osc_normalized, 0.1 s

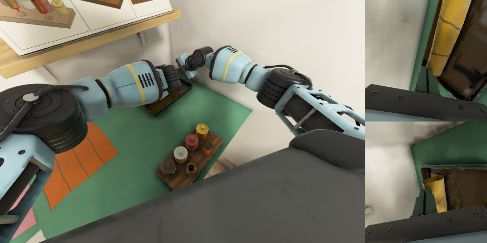R 790 -189 89, 64 40 -66, -54 -38 -75, 2. L 686 -11 94, 64 40 -66, -56 -35 -75, 2. Base. Head -19 54. Camera 196 -24 481, 55 -19 -81, -32 -95 0

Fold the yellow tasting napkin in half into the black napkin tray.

[-0.019, -0.013, -0.021, -0.022, 0.035, 0.000, 0.95, -0.021, -0.010, -0.024, -0.019, 0.040, 0.000, 0.95, 0.000, 0.000, 0.000, 0.000, 0.000]
